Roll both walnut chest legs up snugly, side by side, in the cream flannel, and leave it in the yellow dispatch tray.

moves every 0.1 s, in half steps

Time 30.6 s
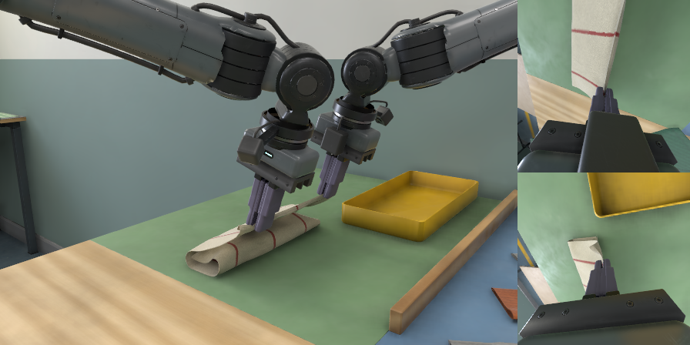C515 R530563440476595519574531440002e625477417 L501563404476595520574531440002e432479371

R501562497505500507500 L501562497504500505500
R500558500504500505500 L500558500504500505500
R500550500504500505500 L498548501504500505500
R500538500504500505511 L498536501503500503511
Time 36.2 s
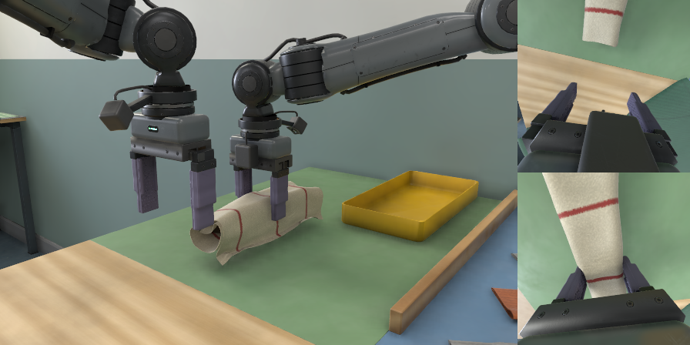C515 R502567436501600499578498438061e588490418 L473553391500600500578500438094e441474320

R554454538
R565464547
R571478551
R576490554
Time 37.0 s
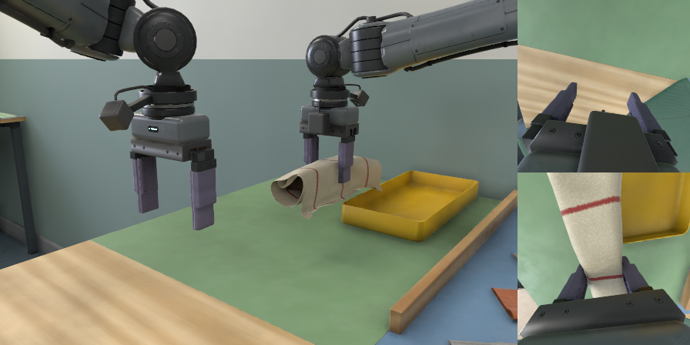C515 R535558458500600500578500437059e603484402 L473553391500600500579500438094e441474320

R582498558
R582500558502502499500
R581500556
R581504554
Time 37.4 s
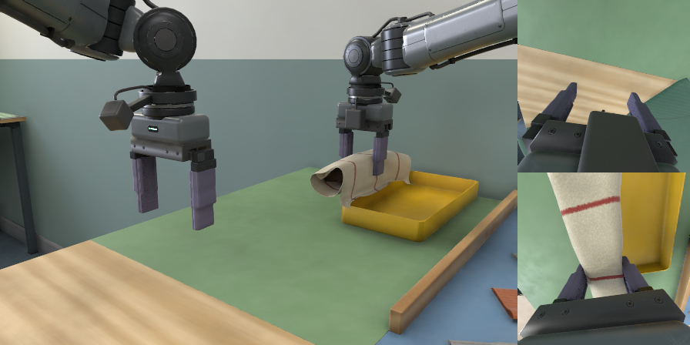C515 R553558471500600500577500436059e595484393 L473553391500600500579500438094e441474320

R575512550
R565516545e457510509
R556514539
R540510528
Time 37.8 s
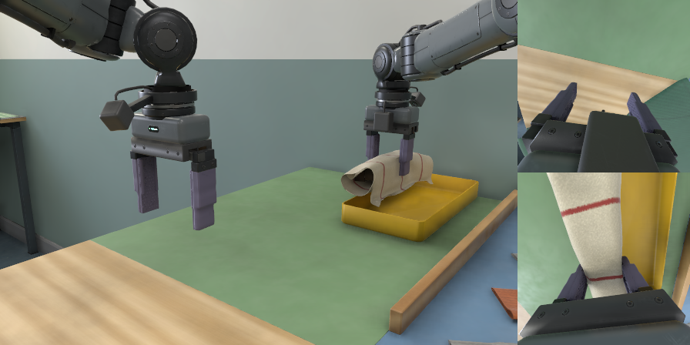C515 R568562480500600500576500436059e585486394 L473553391500600500578500438094e441474320

R526506518
R512502509
hold
hold
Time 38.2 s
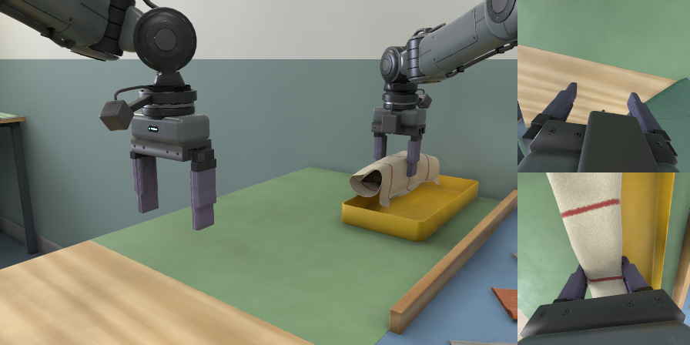C515 R572563483500600500577500436059e584486396 L473553391500600500578500438094e441474320

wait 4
R499498503
hold
hold
hold
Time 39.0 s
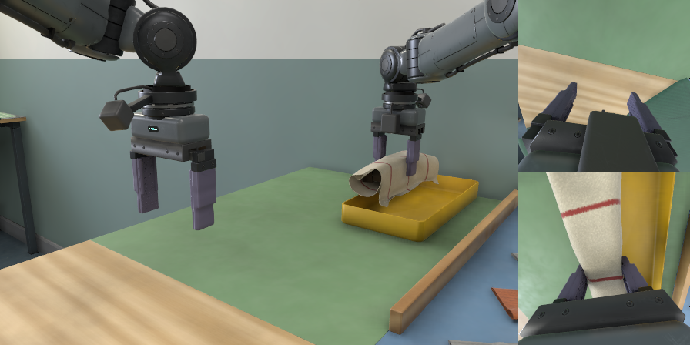C515 R572563483500600500576500436059e584486396 L473553391500600500579500438094e441474320

hold
hold
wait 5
R507510495
R514522491
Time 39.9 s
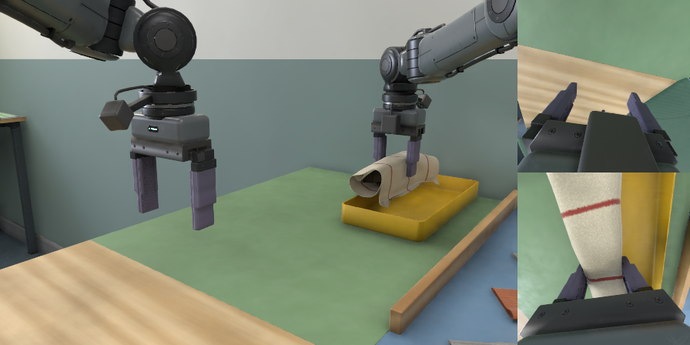C515 R572564483500600500577500436059e584486396 L473553391500600500579500438094e441474320

R518532485
R521540482
R523542481
R523538481
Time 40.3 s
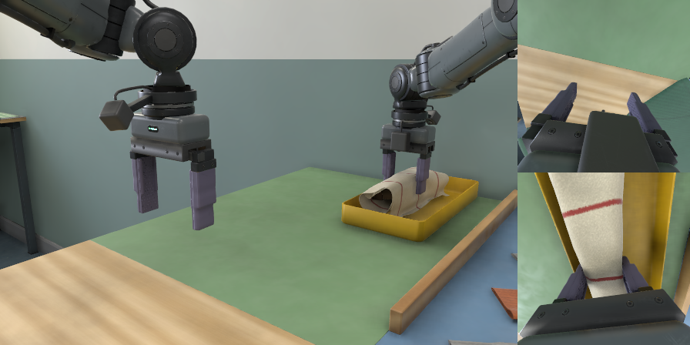C515 R577572479500600500577500436059e586486395 L473553391500600500579500438094e441474320

R523530481
R523522481
R517516483
R514514486500500500519
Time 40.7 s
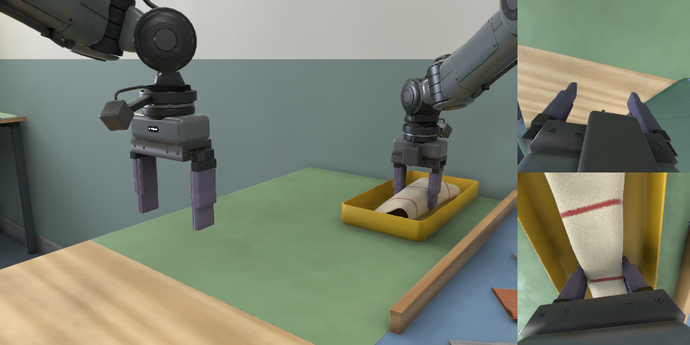C515 R581578475500600501577500436059e587485393 L473553391500600500579500438094e441474320

hold
R506508492
hold
hold
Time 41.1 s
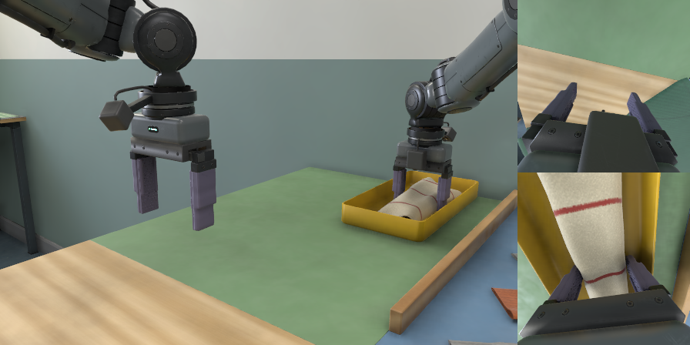C515 R582579474500600500577500436078e587485393 L473553391500600500578500438094e441474320

hold
hold
hold
R500482500
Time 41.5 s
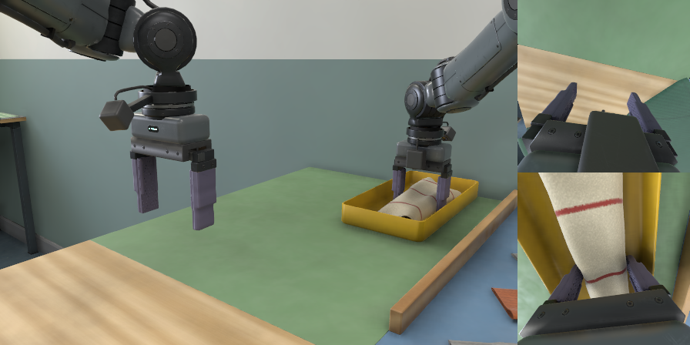C515 R582578474500600500577500436078e587485393 L473553391500600500579500438094e441474320

R500468500
R500478500e508498497
Re531498508
Re545498514
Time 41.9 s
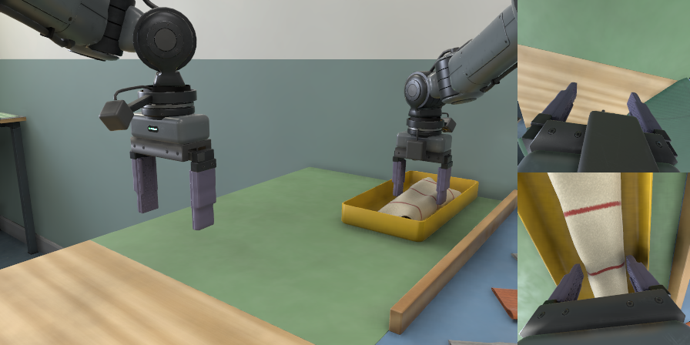C515 R582574474500600500577500436078e590484392 L473553391500600500579500438094e441474320

Re548498517
Re548496521
Re549494525
Re552494528
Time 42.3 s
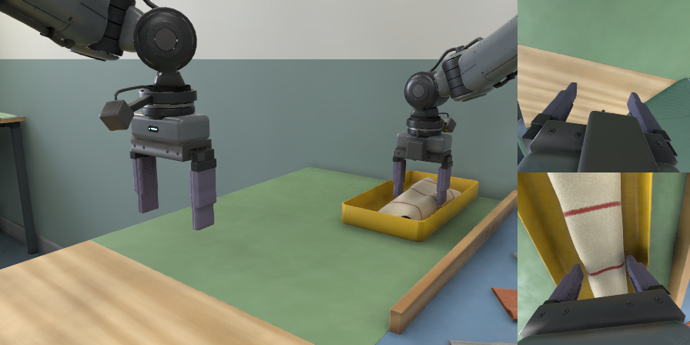C515 R582574474500600500577500436078e602483396 L473553391500600500579500438094e441474320

Re553492530
Re555490536
Re555486540
Re554484545
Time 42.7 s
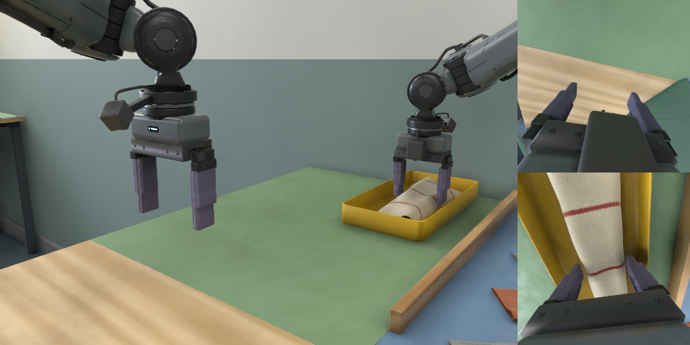C515 R582574474500600500577500436078e614481404 L473553391500600500579500438094e441474320

R498500501e556480550
Re555478555
Re552474558
Re547472560
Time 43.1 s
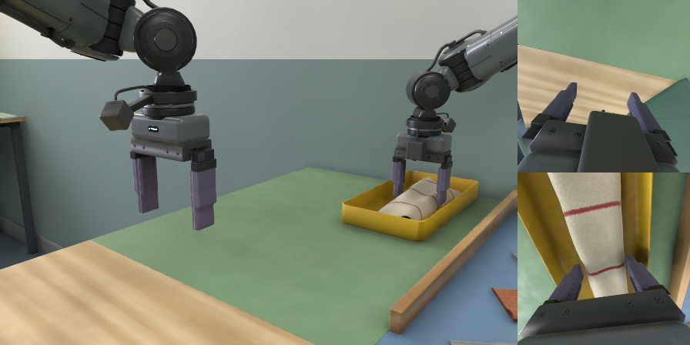C515 R582574474500600500577500436078e627476416 L473553391500600500579500438094e441474320

Re544470563
Re539468567
Re532466567
Re527466569
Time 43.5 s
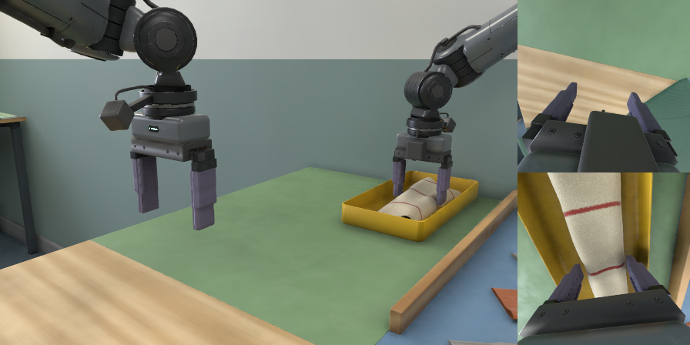C515 R582574474500600500576500436078e635468430 L473553391500600500579500438094e441474320

Re522466569
Re515466567
R500486500498500501516e516462562
R499454498e521456548
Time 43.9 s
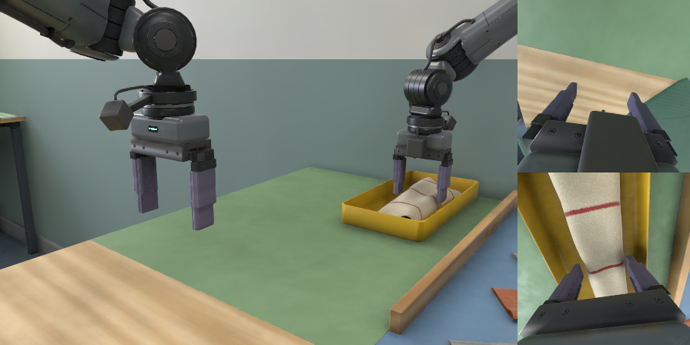C515 R582572474500600500576500436078e639461445 L473553391500600500579500438094e441474320

R497424497
R491410486500500500500
R481406475
R471410466
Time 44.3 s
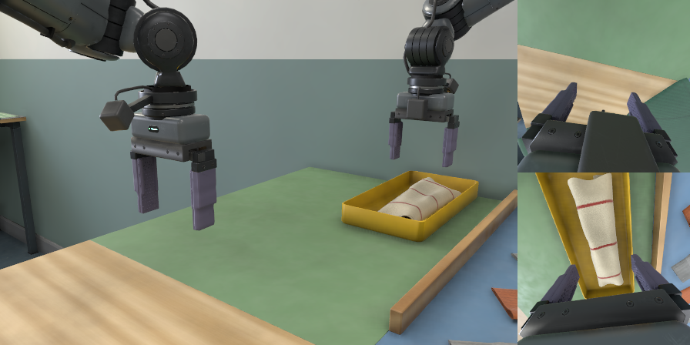C515 R579552470500600500576500435094e645451450 L473553391500600500579500438094e441474320

R470424462
R477446470
R483468481
R490488491
